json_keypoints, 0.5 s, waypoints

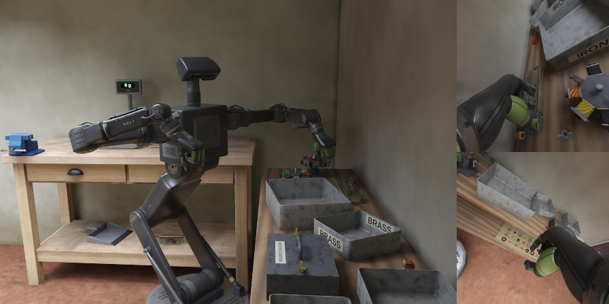R 339 -310 215, -1 0 -100, 87 50 -1, 13, tips 15 27 124, 15 67 126, 7 43 74, -10 40 66, -21 39 60. L 473 365 127, 5 10 -99, -90 44 0, 25, tips 15 -19 125, 15 -75 125, 6 -44 74, -10 -40 65, -21 -39 59. Base. Camera 1338 -1224 562, -66 72 -21, 74 67 -2
{"right": {"points": [340.6, -310.0, 334.7, 324.6, -318.1, 214.9, 353.3, -301.6, 214.6], "thumb": [15.1, 26.9, 124.4], "index": [15.5, 66.8, 125.6], "middle": [6.6, 43.3, 74.3], "ring": [-9.8, 39.9, 66.1], "little": [-21.1, 38.8, 59.8]}, "left": {"points": [466.7, 352.1, 246.7, 452.9, 374.3, 127.4, 493.2, 354.8, 127.5], "thumb": [14.7, -19.3, 124.6], "index": [14.8, -74.6, 125.4], "middle": [6.1, -43.5, 73.6], "ring": [-10.3, -40.5, 65.4], "little": [-21.4, -39.1, 59.4]}, "base": [0.0, 0.0, 0.000]}

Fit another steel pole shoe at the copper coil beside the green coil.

{"right": {"points": [341.0, -310.2, 334.3, 325.1, -318.2, 214.5, 353.8, -301.7, 214.1], "thumb": [15.3, 26.8, 124.4], "index": [15.9, 66.5, 125.6], "middle": [6.6, 43.3, 74.0], "ring": [-9.9, 39.9, 66.1], "little": [-21.6, 38.6, 59.8]}, "left": {"points": [532.5, 375.0, 202.4, 535.9, 412.0, 86.1, 569.5, 380.9, 86.2], "thumb": [14.7, -18.2, 124.7], "index": [14.5, -74.9, 125.3], "middle": [6.0, -43.5, 73.8], "ring": [-10.3, -40.5, 65.9], "little": [-21.2, -38.6, 59.6]}}
